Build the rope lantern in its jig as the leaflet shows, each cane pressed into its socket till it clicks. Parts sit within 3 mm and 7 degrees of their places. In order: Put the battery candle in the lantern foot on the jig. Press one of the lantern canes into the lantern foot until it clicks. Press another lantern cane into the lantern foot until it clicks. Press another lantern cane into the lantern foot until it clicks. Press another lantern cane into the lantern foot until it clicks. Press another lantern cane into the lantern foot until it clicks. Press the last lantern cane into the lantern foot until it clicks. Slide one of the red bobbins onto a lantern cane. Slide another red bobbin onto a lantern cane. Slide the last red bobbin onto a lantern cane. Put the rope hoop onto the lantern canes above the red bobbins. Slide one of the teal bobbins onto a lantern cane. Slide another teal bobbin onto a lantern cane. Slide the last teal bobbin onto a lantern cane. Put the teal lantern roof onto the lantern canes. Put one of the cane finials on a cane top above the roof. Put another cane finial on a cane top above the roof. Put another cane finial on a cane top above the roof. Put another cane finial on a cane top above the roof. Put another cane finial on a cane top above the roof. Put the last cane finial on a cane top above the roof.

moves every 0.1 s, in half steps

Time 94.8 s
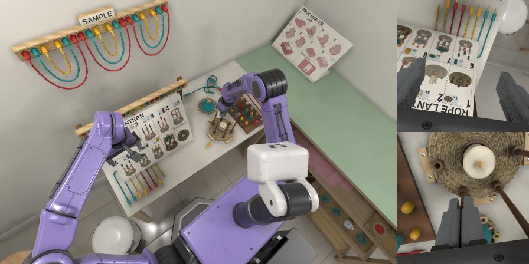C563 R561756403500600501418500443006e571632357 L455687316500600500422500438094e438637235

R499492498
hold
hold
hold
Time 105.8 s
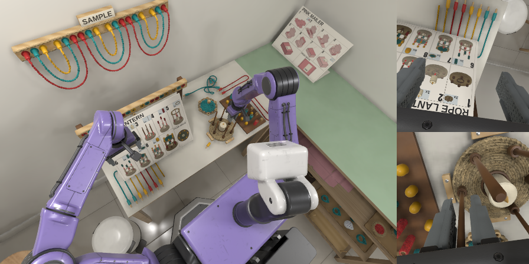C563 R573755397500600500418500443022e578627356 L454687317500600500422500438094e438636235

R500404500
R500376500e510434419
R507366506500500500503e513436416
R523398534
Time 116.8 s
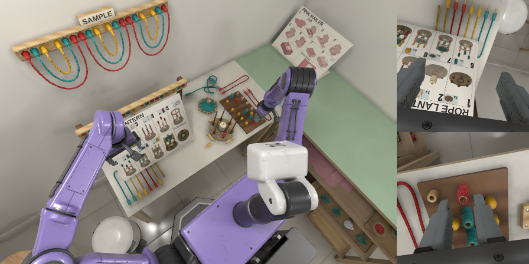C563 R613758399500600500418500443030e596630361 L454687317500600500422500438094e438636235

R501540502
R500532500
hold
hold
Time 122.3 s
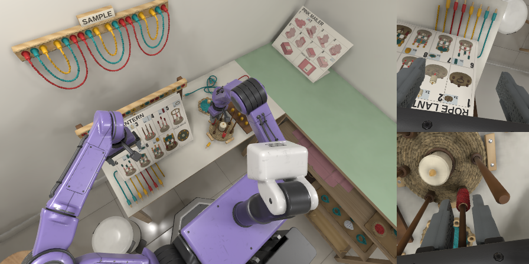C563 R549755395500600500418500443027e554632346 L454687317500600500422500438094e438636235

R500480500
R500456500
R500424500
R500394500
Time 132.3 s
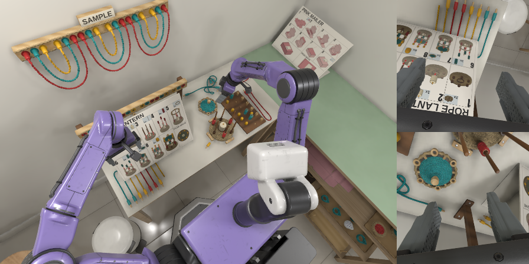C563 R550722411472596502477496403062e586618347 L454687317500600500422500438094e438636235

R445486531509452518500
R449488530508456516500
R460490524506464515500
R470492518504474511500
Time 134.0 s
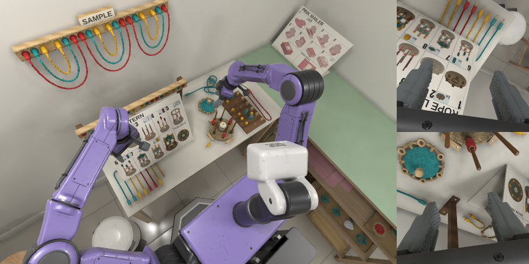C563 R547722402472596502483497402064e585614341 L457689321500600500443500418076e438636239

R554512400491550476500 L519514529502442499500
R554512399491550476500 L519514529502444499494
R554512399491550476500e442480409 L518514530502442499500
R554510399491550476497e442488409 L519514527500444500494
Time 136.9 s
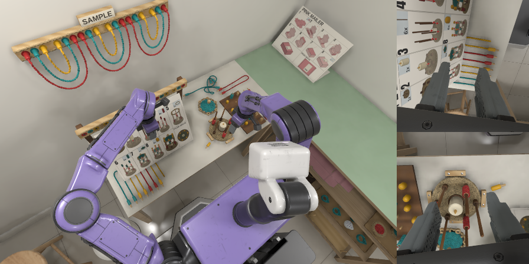C563 R572725368500600500427500432061e572609311 L474698345500600500553500415035e444638265

R507500502500502500500 B500500433
B500500426
B500500424
B500500425
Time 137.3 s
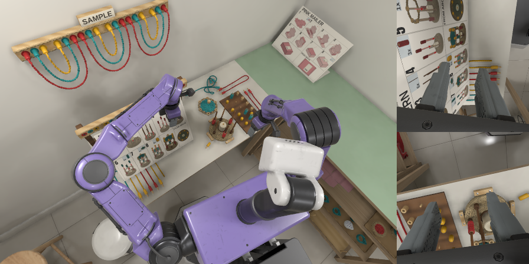C563 R596725363500600500414500449061e583609307 L495698360500600500535500406035e449638287

B500500431
L500500500 B500500441
B500500455
R498500501 L497500499 B500500471
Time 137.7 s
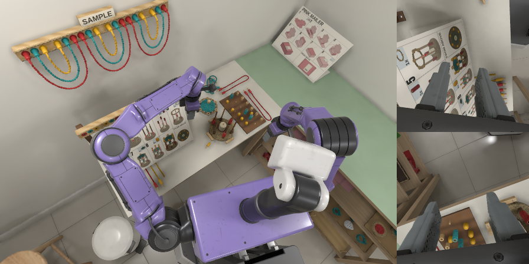C563 R612726355500600500407500463061e591609302 L513698368500600500520500402035e456638305

B501500489
R494500500500498500500 L493500498 B506500508
B516500527
B527501545
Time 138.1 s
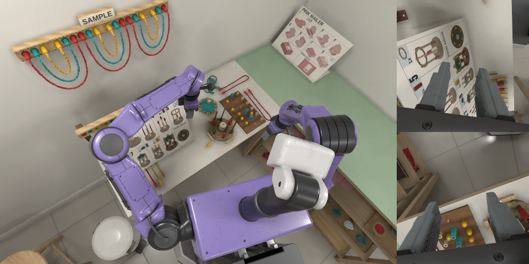C563 R608725360499600501409500459061e591609304 L508697369500600501523501403035e455638306

R495502508 L494504507 B536502559
R493502509 L492504507 B543503569
B546503573
B547503573
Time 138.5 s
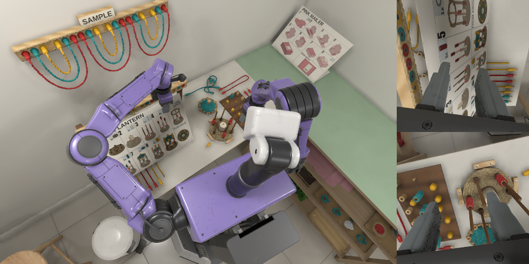C563 R581726385500600500418500443061e576609325 L481698375500600500541500409035e442638302

B543503568
B538502560
B529501547
B519501530
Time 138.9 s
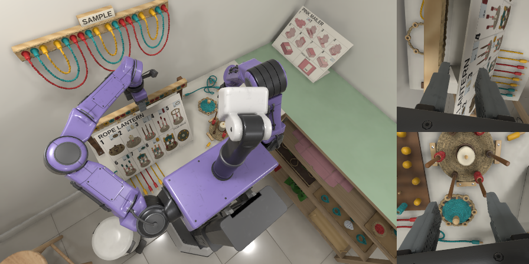C563 R555726401500600500428500431061e559609342 L458698375501600500555500416035e430638297

L507498497
R509498496
hold
hold
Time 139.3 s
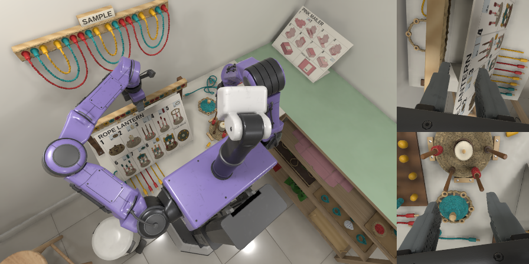C563 R555725401500600500429500430061e556609344 L458698374500600500556500417035e429638296

hold
L495502504
hold
hold
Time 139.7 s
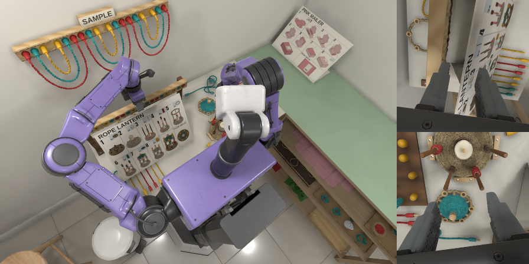C563 R554726401500600500429500430061e557609344 L457698375500600500556500417035e429638296

hold
hold
hold
L498502501500500500489
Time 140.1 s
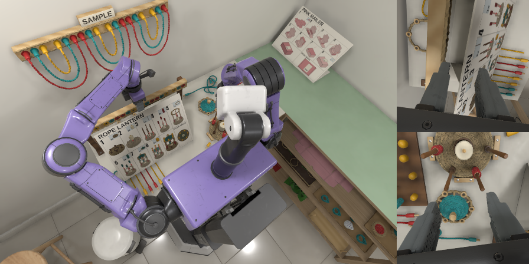C563 R554726401500600500429500430061e557609344 L457698375500600500556500417035e429638296

L499512498497500497500
L500526496492500495487
L502546493486498490500
L504560492483498489500
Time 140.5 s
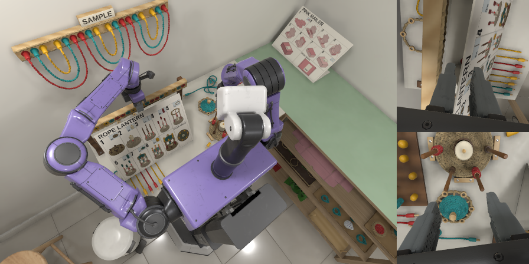C563 R554725401500600500429500430061e557609344 L457702374503600496556495417022e429640297

L503568490481500488500
L505564490483500489500
L507550489482500487500
L509532490482500487497
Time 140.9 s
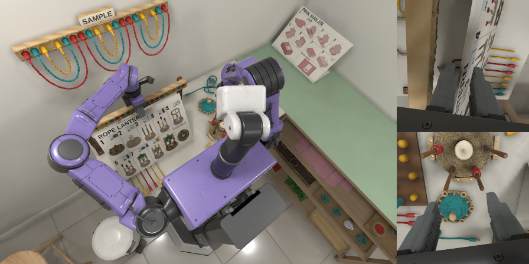C563 R554726401500600500429500430061e557609344 L458711373509599487555484418021e428644300

L509518490482500487500
L507510491482500487500
L505508492482500487500
L505506492482500487500
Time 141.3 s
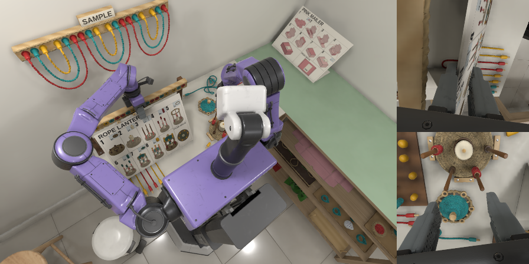C563 R554726401500600500429500430061e557609344 L459713372515596478554473420019e429647303

L505506492482500487497
L507506491483500489500
L507506491483500489500
L507504491483500489500
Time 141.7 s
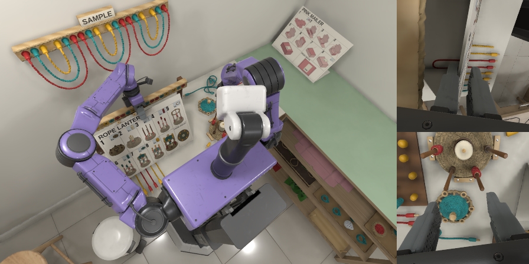C563 R554726401500600500429500430061e557609344 L460714371521593470552463423016e430648306

L505504492483500489500
L504504492486500490500
L504504494489500493497
hold
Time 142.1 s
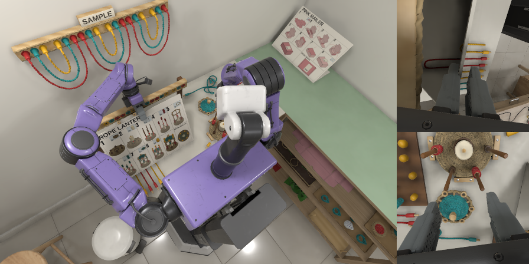C563 R554726401500600500429500430061e557609344 L461714370525589463550455426013e431650308

L501500497
L499500498500500500487
L499498498500500500500
hold
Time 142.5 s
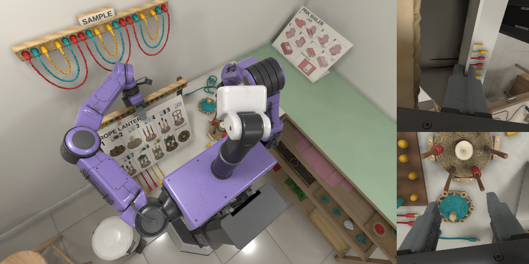C563 R554725401500600500429500430061e557609344 L461714369526589462550454427003e432650309

L499492498
L502480495
L505464492
L508452488
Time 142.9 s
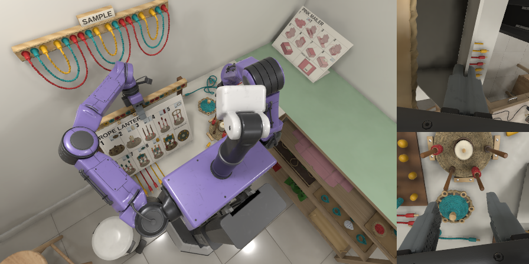C563 R554726401500600500429500430061e557609344 L461712369525589463550455426003e431649308

L510450486
L508454488
L505468492
hold
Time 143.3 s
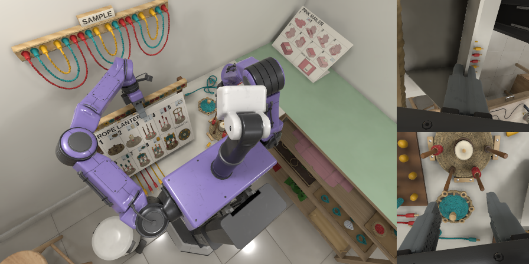C563 R554726401500600500429500430061e557609344 L462705367525589463550455426003e432646306

hold
hold
L502498499
L502498499
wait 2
L500490489
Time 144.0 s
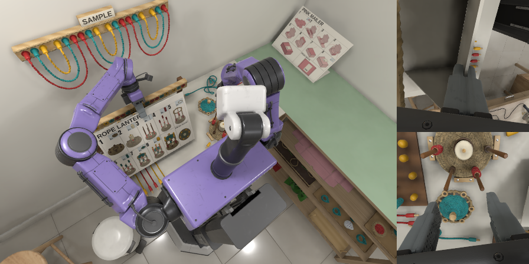C563 R554726401500600500429500430061e557609344 L462705367525589463550455426003e432645306

L495482476
L479476450
R499500498 L459474430
R488504496503500501500 L436480415
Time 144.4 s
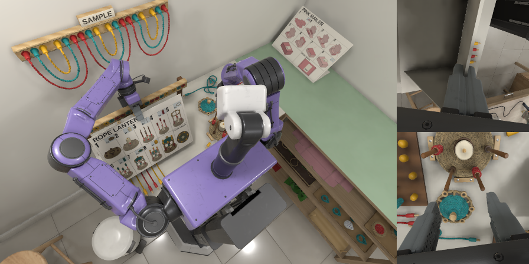C563 R554726401500600500429500430061e557609344 L459702360525589463550455426003e429643301

R471508492505502502500 L421488408
R439520486509502507500e499500498 L412494407
R410530483513504512500e501500502 L407496407
R385538477516504515500e500502511 L405498407
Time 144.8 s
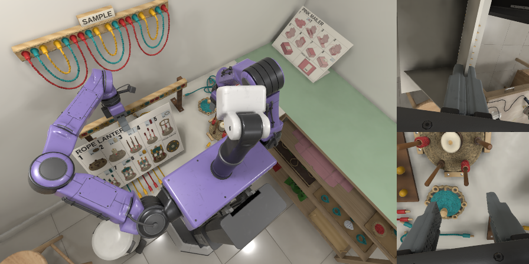C563 R546729400497600504428501431061e556609344 L446701347525589463550455426003e422642286

R369544475520506518500e491506516 L405498407
R359546472522506518500e473512514 L405498407
R361544471522506519500 L411498412
R393532476e477512519 L434498433
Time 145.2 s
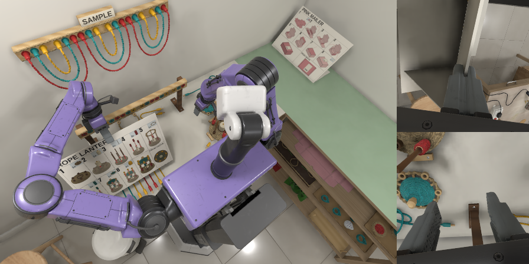C563 R526735396489598515426502433061e553611345 L433701333525589463550455426003e419642272

R434520484e500504530
Re520496537
Re530494540 L497498497
Re534494539
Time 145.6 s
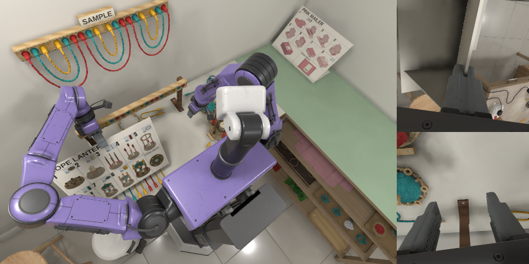C563 R520737395486597518425502434061e553611350 L429701330525589463550455426003e418643267

Re533496537
Re532496535
Re530498534 L499498498
Re530498536
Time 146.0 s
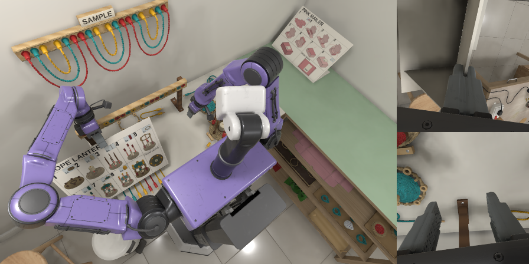C563 R520737394486597518425501434061e558611355 L429701330525589463550455426003e418643267

Re532500535
Re534502539
Re536504540
Re540506543
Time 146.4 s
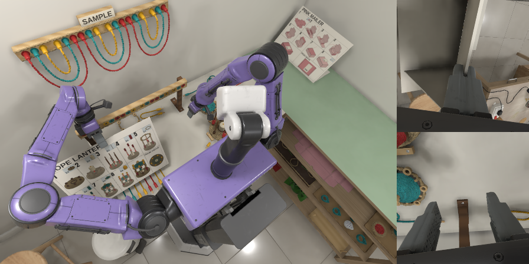C563 R520737394486597518425501433061e563611360 L429701330525589463550455426003e418643267

Re546508549
Re552514558
Re561520565
Re571528574
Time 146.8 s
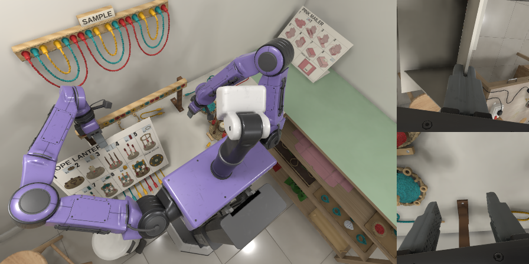C563 R520737394486597517425501433061e570613368 L429701330525589463550455426003e418643267

Re581542585
R496500500503500501503e581554591 L499498496
R462510495508502505500e526550574 L476498477
R421524489515504511500e444534538 L449498451
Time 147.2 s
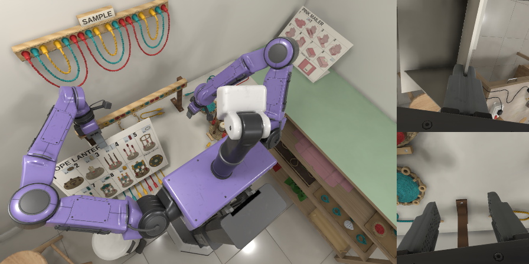C563 R518738394485597519425502433064e581619381 L428701329525589463550455426003e418643267

R383536480519506516500e371520499 L426498427
R361542471520506518500e336518472 L409500412
R350546465520506518500e329526460 L405500405499500498500
R352548464520506520500e338540454 L405500407
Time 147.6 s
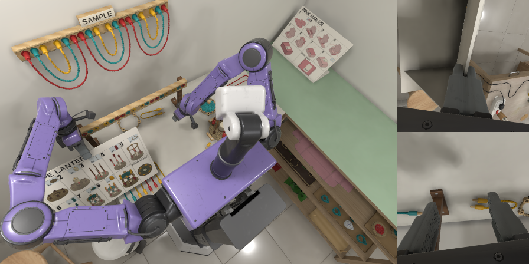C563 R499744391479593530423503436064e561622380 L415701316525589463550455426003e418644257

R354548465520506520500e349552452 L410496408
R354548465520506520503e362562451 L411496410
R352548464520504520500e377576463 L411496410
R349546463522504519500e395596488 L409498410
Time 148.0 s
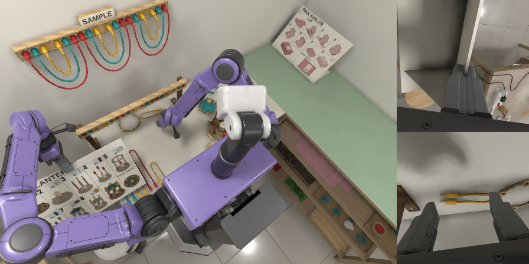C563 R477751387471587540421502439067e540631373 L402701303525589462550455426003e419645247

R352546464522504519500e412616510 L422500424
R353546468523506521500e425634522 L442498443
R359544472524506523500e433648521 L466498466
R365542476526506522500e443652513 L482496481
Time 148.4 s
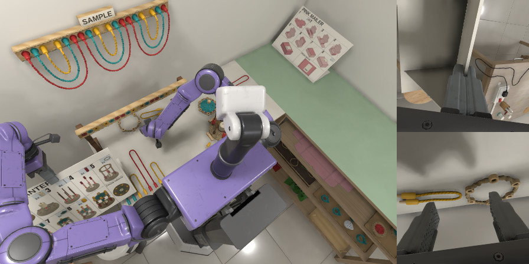C563 R455757382464578551419501442067e527648375 L393701295526589463550455426003e420645243

R375538496520506518500e457650512
R387536517e475642514
R413530535507502506500e489620515
R441524541e501584515
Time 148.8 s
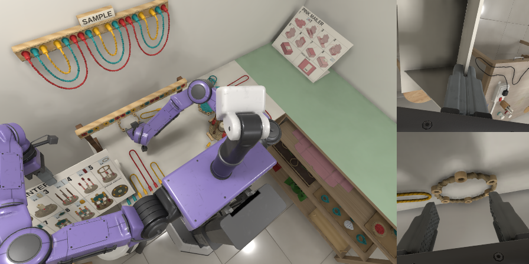C563 R439762384461572557417500444067e522670377 L392701294525589463550455426003e420645242

R468516533e504550509
hold
hold
hold
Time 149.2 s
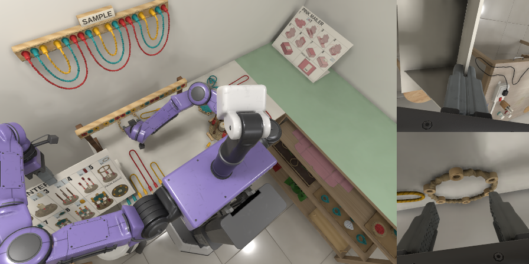C563 R436764387461572557418500443067e522676378 L392701294525589463550455426003e420645242

hold
hold
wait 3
L503496501
hold
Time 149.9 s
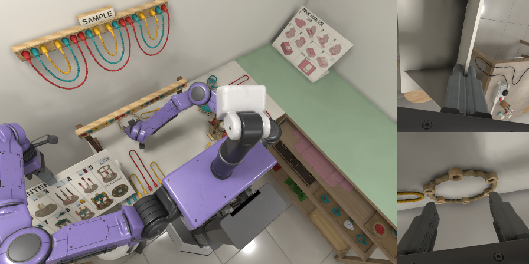C563 R436764387460572557418500443067e522676378 L392701294525589463550455426003e420645242

hold
R496504512
R488512524
R475530546
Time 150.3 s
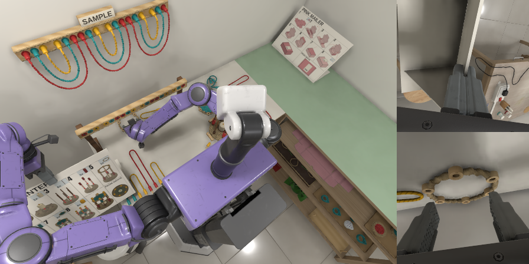C563 R435765389460572557418500443067e522677378 L393701294525589463550455426003e420645242

R465544560
R464548558
R471544547
R481530529
